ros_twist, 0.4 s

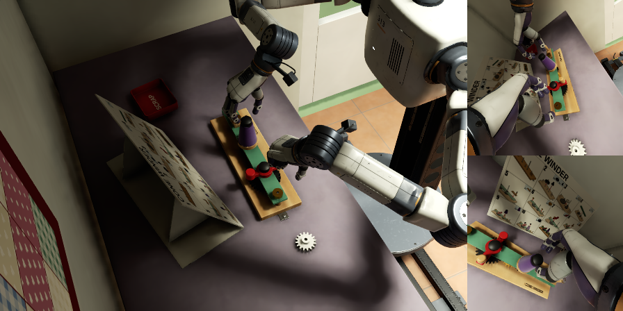R 525 -39 174, -1 0 -100, 100 0 -1, 39, tips 15 20 124, 24 74 126, 6 74 125, -10 40 66, -21 39 60. L 500 175 182, 0 0 -100, -26 97 0, 42, tips 15 -18 124, 24 -75 125, 6 -75 125, -10 -40 66, -22 -40 60. Base. Camera 867 853 1252, -19 -57 -80, -92 39 -6

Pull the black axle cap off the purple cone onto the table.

right_twist: {linear: {x: 0.001, y: 0.001, z: -0.055}, angular: {x: 0.00, y: 0.00, z: 0.00}}
right_gripper: {position: 0.042}
right_thumb: {thumb_x: 0.000, thumb_y: 0.000, thumb_z: 0.000}
right_index: {index_x: 0.000, index_y: 0.000, index_z: 0.000}
right_middle: {middle_x: 0.000, middle_y: 0.000, middle_z: 0.000}
right_ring: {ring_x: 0.000, ring_y: 0.000, ring_z: 0.000}
right_little: {little_x: 0.000, little_y: 0.000, little_z: 0.000}
left_twist: {linear: {x: -0.049, y: 0.116, z: -0.063}, angular: {x: -0.01, y: 0.00, z: -0.56}}
left_gripper: {position: 0.042}
left_thumb: {thumb_x: 0.000, thumb_y: 0.000, thumb_z: 0.000}
left_index: {index_x: 0.000, index_y: 0.000, index_z: 0.000}
left_middle: {middle_x: 0.000, middle_y: 0.000, middle_z: 0.000}
left_ring: {ring_x: 0.000, ring_y: 0.000, ring_z: 0.000}
left_little: {little_x: 0.000, little_y: 0.000, little_z: 0.000}
cmd_vel: {linear: {x: 0.000, y: 0.000}, angular: {z: 0.000}}
